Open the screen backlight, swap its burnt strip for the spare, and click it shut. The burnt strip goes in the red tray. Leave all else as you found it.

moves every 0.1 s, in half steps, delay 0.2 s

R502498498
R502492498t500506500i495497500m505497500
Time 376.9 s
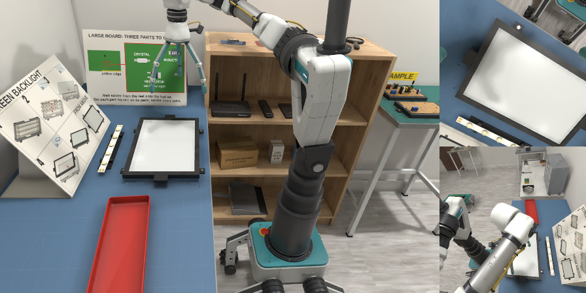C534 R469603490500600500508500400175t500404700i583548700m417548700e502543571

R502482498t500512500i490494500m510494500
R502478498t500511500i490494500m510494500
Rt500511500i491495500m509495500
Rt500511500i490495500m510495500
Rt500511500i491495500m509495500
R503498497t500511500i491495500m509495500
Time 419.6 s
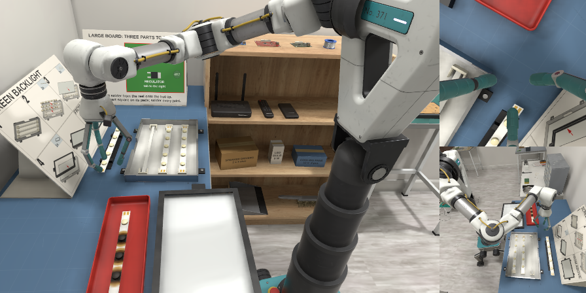C534 R424632427500600500400500491047t500470700i526515700m474515700e493563486

R455496629
R457496630500504500500
R457496630
R459496622
R473496586
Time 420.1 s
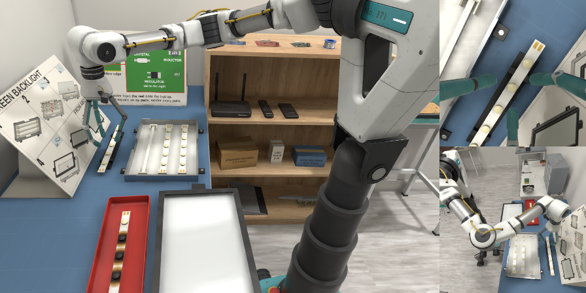C534 R415632453501600499400501493047t500470700i526515700m474515700e497558495

hold
R498496510
hold
hold
hold
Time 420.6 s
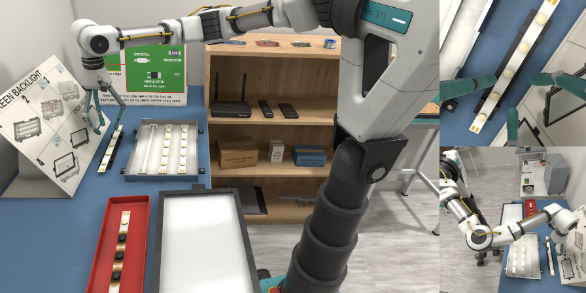C534 R411632464501600499400501493047t500470700i526515700m474515700e498556496

R502532498502502502500
R504564499e500520490
R504578499
R502564498502500502500
R504548499
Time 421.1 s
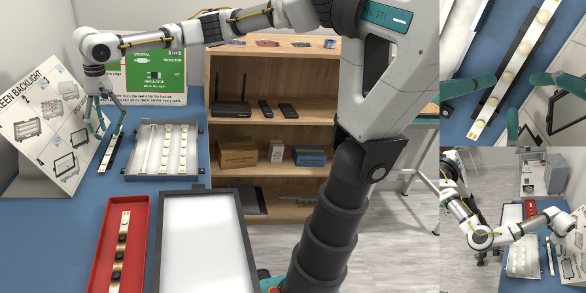C534 R411642464500600500400500494047t500470700i526515700m474515700e498559495

R504536499
R504522499
hold
hold
R502498498
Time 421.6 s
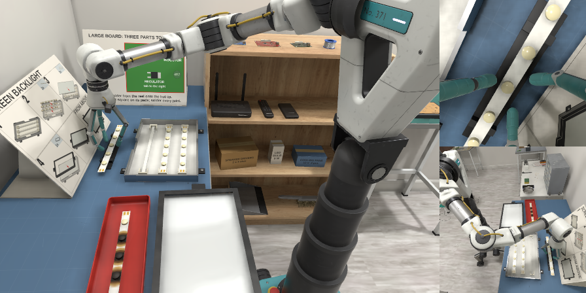C534 R411649464499600500400500494047t500470700i526515700m474515700e498562494

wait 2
Rt500505500i495497500m505497500
hold
Rt500505500i495497500m505497500
Rt500505500i495497500m505498500
Rt500505500i495497500m505498500
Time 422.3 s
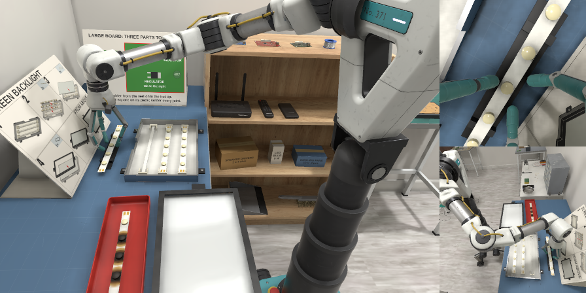C534 R411649464499600500400499494037t500475700i522513700m478512700e498562494

Rt500505500i495497500m505497500
Rt500505500i495497500m504497500
Rt500500499i495497500m505497500
Rt500500499i495497499m505496499
Ri494496499m505496499
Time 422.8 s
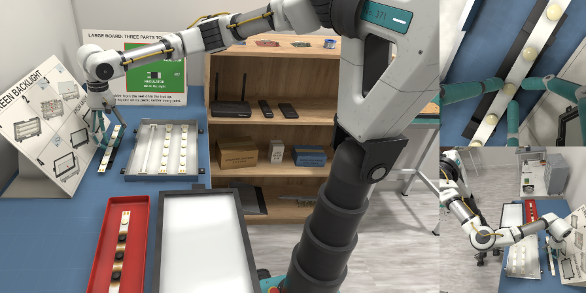C534 R411649464499600500400499494024t500480700i515509700m485510700e498562494

Rt500501500i495496499m505496499
Rt500501500i495497500
Ri495496500m504497500
Rt500501500i495496500m504497500
Ri494495499m504496500
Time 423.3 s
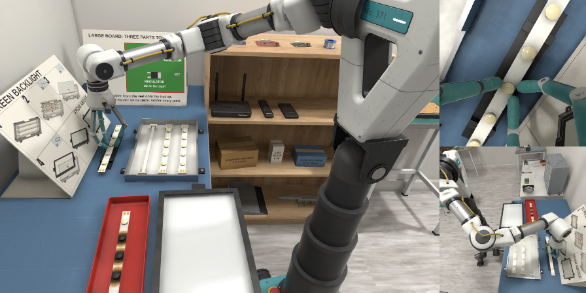C534 R411649464499600500400499494018t500478700i510507700m490507700e498562494

Ri494495499m505496500
Rm505496499
Rt500504499i496496498m504497498
Rt500509497i491493495m508494495
Rt500510497i490493495m509494495
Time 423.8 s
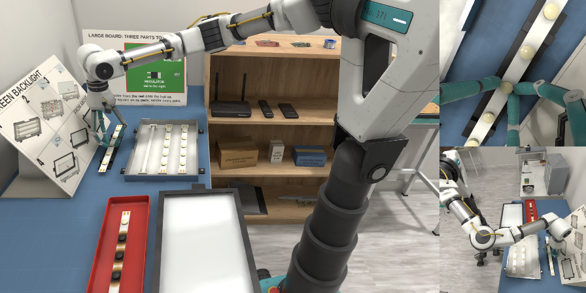C534 R411649464499600500400499494010t500479699i504504699m495504699e498562494

R504496499
R502492498
R502488498
R502482498
R504468499i490493495m509494496
R509446498t500510497i489492494m511493495
R523434499t500511497i488491494m512492495
R545438502t500512497i487491494m513491494
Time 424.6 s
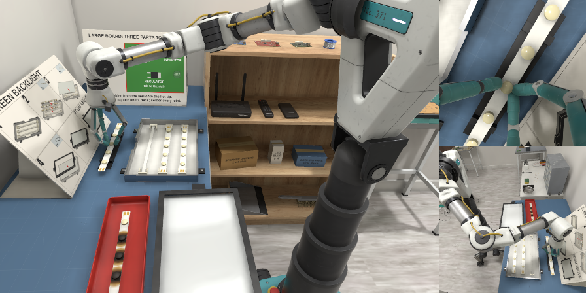C534 R412645464499600500400499494009t500479699i504504699m495504699e499560495

R573458504
R597480507
R609498505500500498500e563472569
R609512505
R597528505
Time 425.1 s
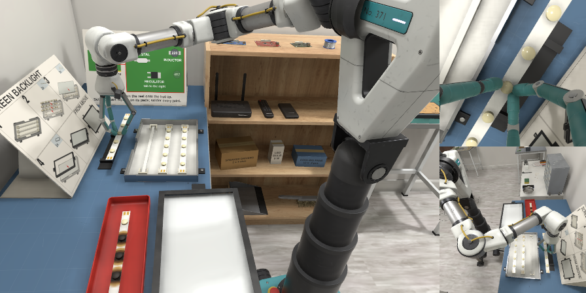C534 R424636465499600501400499494009t500479699i504504699m495504699e509555508

R581542503
R557540502
R533524501
hold
hold
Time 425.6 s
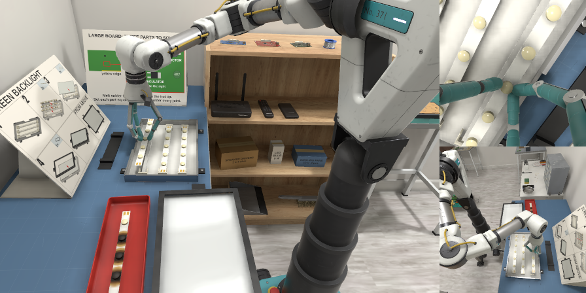C534 R442643466499600501400499494009t500479699i504504699m495504699e518552515

hold
hold
R500506500
R500514500498498500500
R500520500
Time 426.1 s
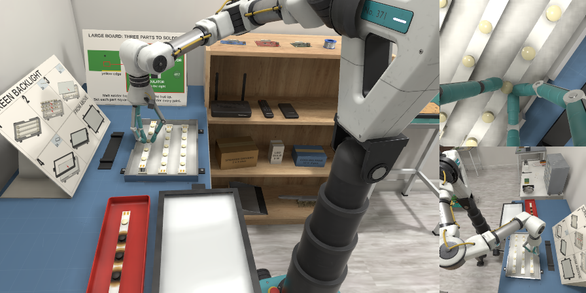C534 R442644466500600500400500494009t500479699i504504699m495504699e518552515

R502518500500498500500
R502518498
R502516498
R502516498
R502516498
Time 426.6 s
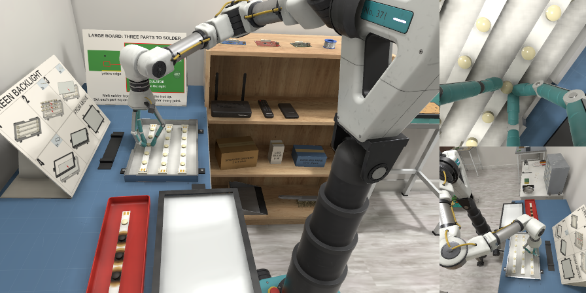C534 R442649466500600500400500493009t500479699i504504699m495504699e517554515

R502522498
R502526498
R502526498
hold
hold
